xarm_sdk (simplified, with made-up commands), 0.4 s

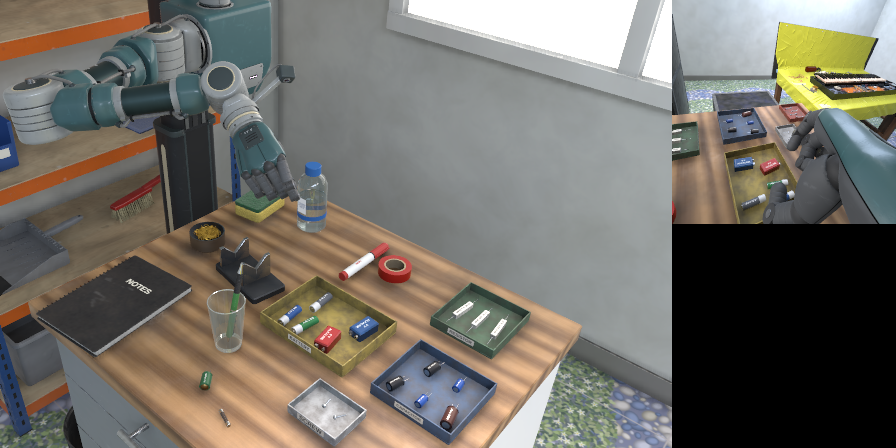R 585 -299 196, 49 23 -84, 73 -64 25, 24, tips 16 20 106, 17 74 107, 6 44 75, -10 40 66, -22 39 60. Camera 1217 -978 753, -53 65 -55, 76 65 5
arm.set_servo_cartesian([584.7, -298.7, 196.0, 163.6, -28.4, 56.9])
arm.set_gripper_position(215)
arm.move_thumb(16.5, 19.7, 106.1)
arm.move_index(16.5, 74.0, 107.3)
arm.move_middle(5.9, 44.0, 74.5)
arm.move_ring(-10.1, 40.4, 66.2)
arm.move_little(-21.6, 39.0, 59.8)

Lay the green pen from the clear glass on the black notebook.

arm.set_servo_cartesian([577.1, -402.3, 179.1, 162.6, -37.6, 47.4])
arm.set_gripper_position(218)
arm.move_thumb(16.5, 19.6, 106.0)
arm.move_index(16.3, 73.6, 107.5)
arm.move_middle(6.0, 44.0, 74.6)
arm.move_ring(-10.2, 40.8, 66.4)
arm.move_little(-21.4, 38.9, 60.3)
